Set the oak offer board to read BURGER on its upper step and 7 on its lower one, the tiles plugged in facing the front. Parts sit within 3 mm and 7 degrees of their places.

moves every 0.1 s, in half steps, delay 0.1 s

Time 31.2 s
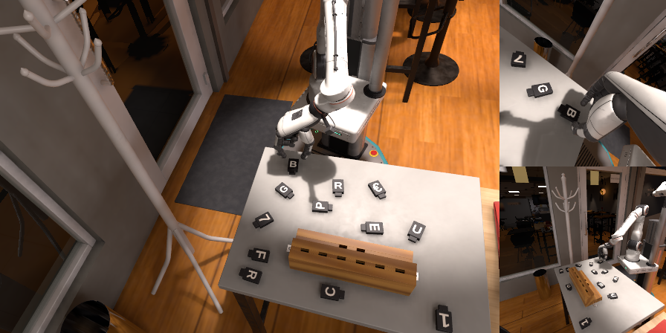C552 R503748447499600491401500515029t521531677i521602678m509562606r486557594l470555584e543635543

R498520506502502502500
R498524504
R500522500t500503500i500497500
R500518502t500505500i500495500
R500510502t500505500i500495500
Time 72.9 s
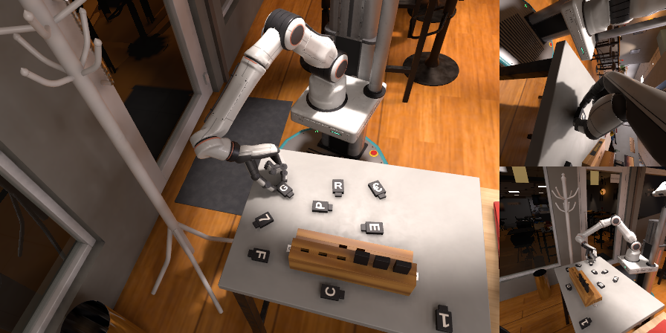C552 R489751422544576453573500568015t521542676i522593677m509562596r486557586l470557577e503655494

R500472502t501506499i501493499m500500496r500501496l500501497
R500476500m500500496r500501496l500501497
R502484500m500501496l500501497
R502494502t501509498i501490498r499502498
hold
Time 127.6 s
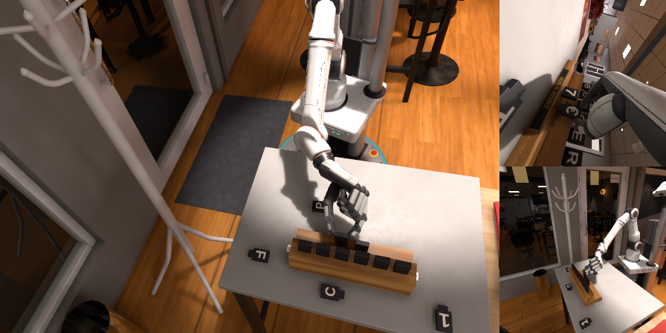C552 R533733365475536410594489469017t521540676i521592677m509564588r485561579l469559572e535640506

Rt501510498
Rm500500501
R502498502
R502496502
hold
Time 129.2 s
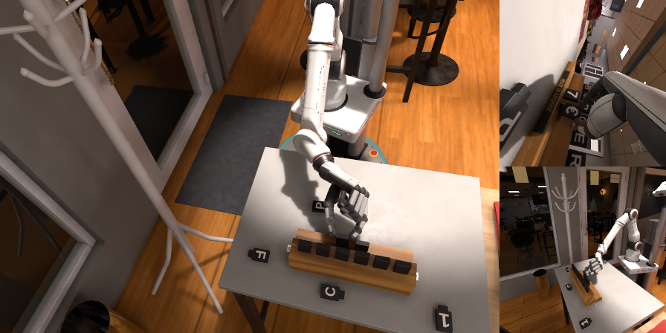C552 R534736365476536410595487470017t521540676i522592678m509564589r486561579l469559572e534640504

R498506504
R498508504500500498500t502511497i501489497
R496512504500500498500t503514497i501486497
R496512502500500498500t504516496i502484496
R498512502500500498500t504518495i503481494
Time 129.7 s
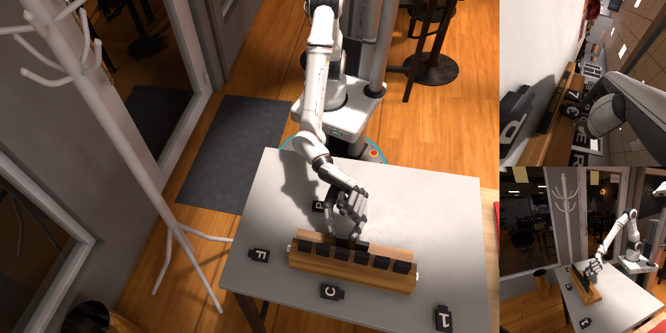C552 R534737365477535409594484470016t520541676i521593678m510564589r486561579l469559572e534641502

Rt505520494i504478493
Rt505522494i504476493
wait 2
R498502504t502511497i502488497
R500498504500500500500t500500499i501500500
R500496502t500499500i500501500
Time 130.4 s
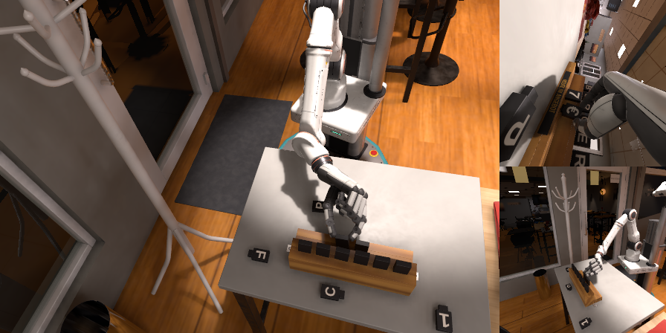C552 R534737365478535409594484470016t521541676i521593678m510564589r486561579l469559572e533641502

R498490502t500499500i500502500
R496484502t500499500i500502500
R494478504t500498500i500502500
R488476508504498508500t500497500i500503500m500500501r500500501l500500501
R478478513506498516500t501497500m500499507r500499502l500499502
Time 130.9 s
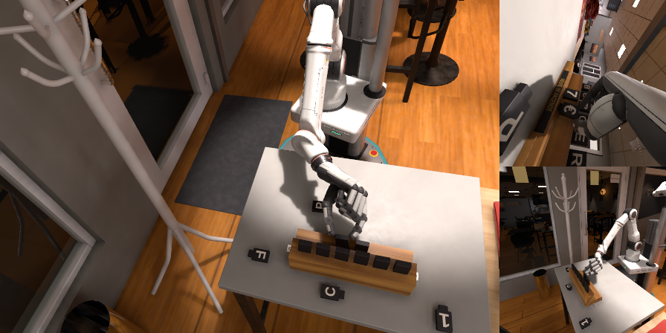C552 R533734365478536409594485471021t520538676i522596678m510564589r486561579l469559572e534640505

R470486515508498518500t501497501i500502500m500499508r500497509l501497507
R468498515508496518500m499500508r500498506l502496507
R478506509504498512500i500501500m499500504r500498509l501498507
R492512504502500504500m500500503r500499507l501499505
R502512502m500500503r500498505l500501504
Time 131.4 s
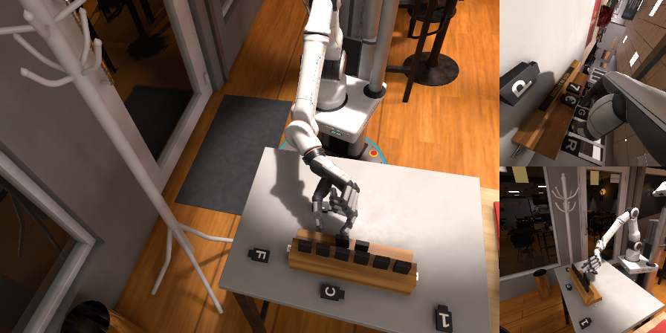C552 R526733368475537411596500473026t521534677i522599678m509563599r486558589l469555581e534639509

R506510502m500500503r500500503l501500503
R506514502m500500503r500500501
R506516502m500500503
R506518502
R504518502i501498500m500500502
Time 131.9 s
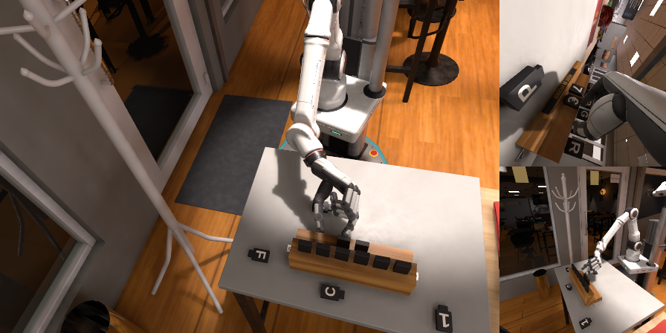C552 R528736368475537411596499472026t521534677i520601678m509562603r486557594l470555584e534639507

R502514502i501497500m500499502
hold
Ri502497500
Ri502497500
Rt500497500i502500500
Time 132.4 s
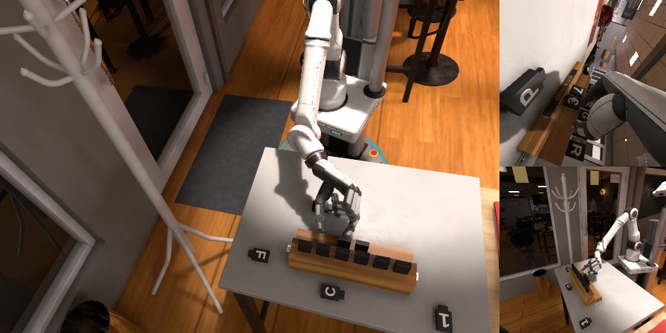C552 R528736368475537410596499472025t521534677i520600678m509561605r486557594l470555584e534640506

R500502504502500502500t500492500i503506500
R500492504500500500500t500487500i503514500
R500484502t500485500i503521500
R500476502i501518500
R502458506i498506500
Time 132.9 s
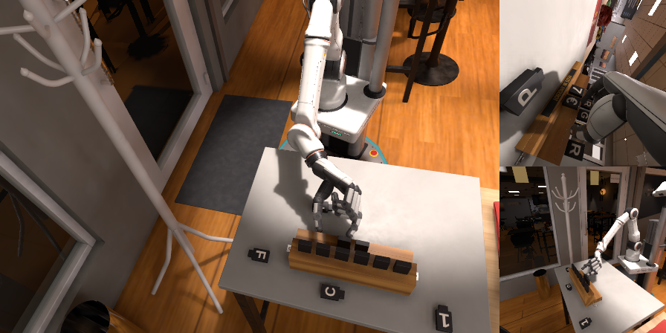C552 R528734368475537410596498472049t521519677i524617678m509561605r486557594l470555584e534639509

R502440514i497498500
R505418526i498496500
R509406540
R516400558i500499500
R520402573
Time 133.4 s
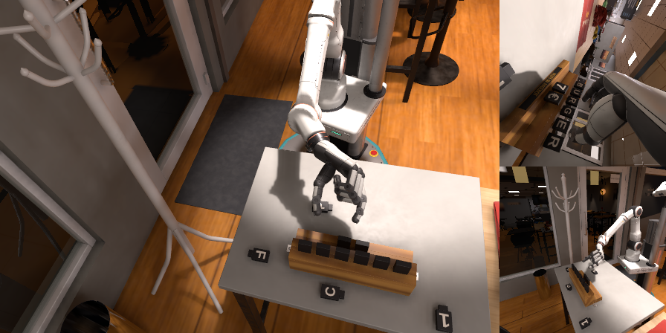C552 R530715375475536410596499472053t521516677i521618678m509561605r486557594l470555584e540634529

R522414579
R522432579
R520450571
R516466558
R509480538
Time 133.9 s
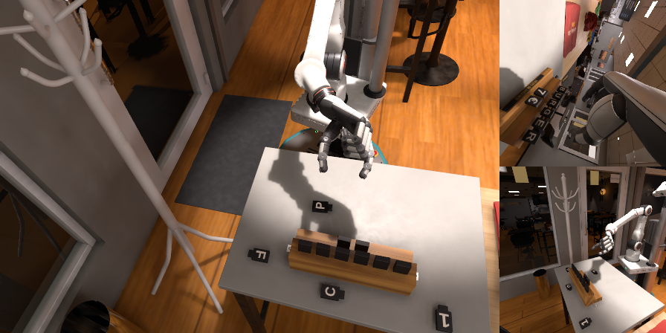C552 R536695395475536410596499472053t521516677i521618678m509561605r486557594l470555584e549637556

R505490522
R502496510
hold
hold
hold
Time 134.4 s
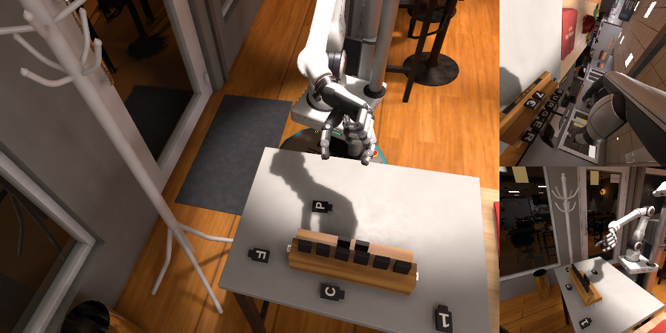C552 R537693399475537410596499472053t521516677i521618678m509561605r486557594l470555584e550638559

hold
hold
hold
R498500502
hold
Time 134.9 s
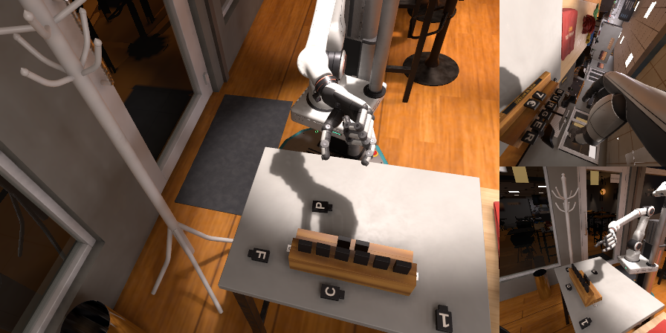C552 R537693399475537410596499472053t521516677i521618678m509561605r486557594l470555584e550638559

hold
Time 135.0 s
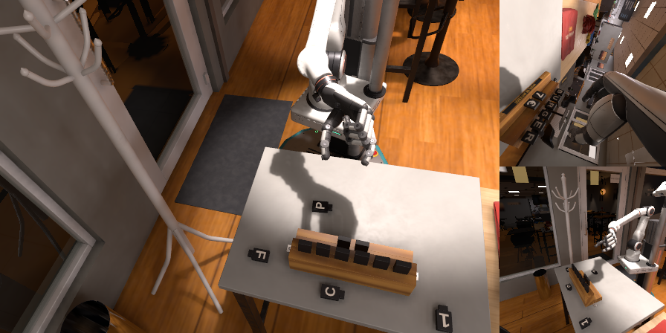C552 R537693399475537410596499472053t521516677i521618678m509561605r486557594l470555584e550638559

hold
hold
hold
hold
hold
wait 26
done
